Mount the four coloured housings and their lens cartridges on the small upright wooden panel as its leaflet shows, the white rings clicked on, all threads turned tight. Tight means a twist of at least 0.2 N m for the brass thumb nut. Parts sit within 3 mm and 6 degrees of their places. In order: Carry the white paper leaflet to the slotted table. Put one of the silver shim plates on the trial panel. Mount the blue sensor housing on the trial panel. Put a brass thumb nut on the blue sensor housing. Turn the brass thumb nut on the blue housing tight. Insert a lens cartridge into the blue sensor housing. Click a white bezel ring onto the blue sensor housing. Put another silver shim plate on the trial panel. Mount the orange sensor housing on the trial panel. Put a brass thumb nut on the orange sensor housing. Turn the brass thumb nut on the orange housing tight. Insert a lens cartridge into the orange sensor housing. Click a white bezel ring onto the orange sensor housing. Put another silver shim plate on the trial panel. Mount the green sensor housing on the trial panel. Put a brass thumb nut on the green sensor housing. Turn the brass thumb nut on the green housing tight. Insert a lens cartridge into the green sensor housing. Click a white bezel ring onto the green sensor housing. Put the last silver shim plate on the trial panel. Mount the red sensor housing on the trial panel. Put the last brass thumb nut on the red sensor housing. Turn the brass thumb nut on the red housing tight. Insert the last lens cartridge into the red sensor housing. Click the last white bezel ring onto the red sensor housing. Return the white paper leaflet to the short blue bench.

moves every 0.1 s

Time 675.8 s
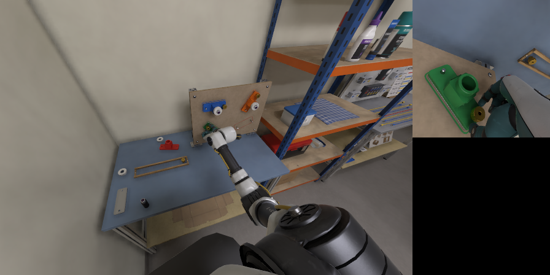C542 R501627418470500595465593489019t515523624i515571626m507544575r490540566l479539560e543618300 E470542

hold
R500499499500500499500
hold
R500498499500500500500
hold
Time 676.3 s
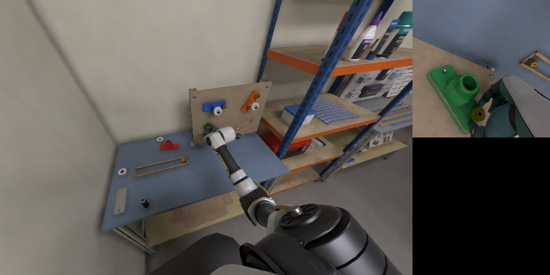C542 R501627418470500596466593489019t515523624i515571626m507544575r490540566l479539560e541619300 E470542

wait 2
Rt500505500i500494500
hold
Ri500494500
Rt500504500i500494500
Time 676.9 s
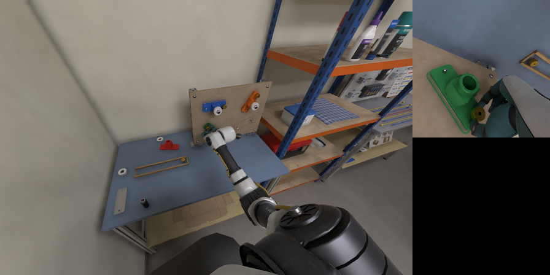C542 R501627418471500596466593489012t515528624i515565626m507544575r490540566l479539560e542619300 E470542

Ri500499499
Rt500502500i501495499
Rt501516495i503481493m500500498r500501498l500500498
Rt503529488i506468486m500500497r500500497l500500497
Rt504535484i507464482m500500497l501500497
Rm500500497r500500497l501501497
Rm500500497r500500497
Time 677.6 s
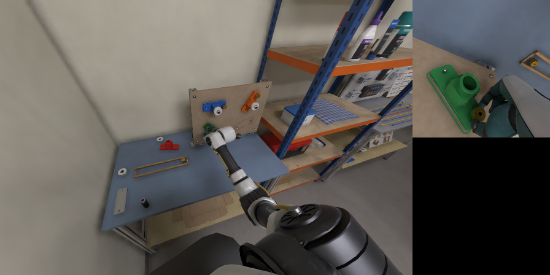C542 R501627418471500596466593489008t515530624i515563625m507544571r490540562l479539556e542619300 E470542

Rt505534484m500500497l500500498
Ri507464482m500500497r500501497l500500498
hold
R499498498500500502500m500500497r500501497l500501498
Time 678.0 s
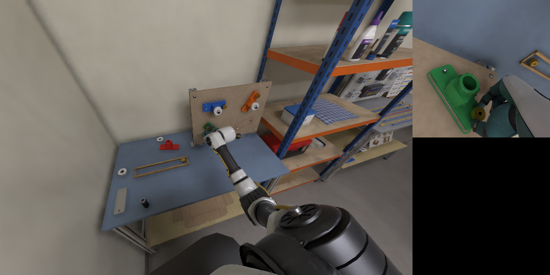C542 R501627418470500596466593489008t515531624i516563625m507544567r490541559l479540554e542619300 E470542

R499498498499500503500
R500498498499500505500m500500497r500501498l500501498
R500498498499500505500
R500498498499500505500m500501498r500501499l500501499
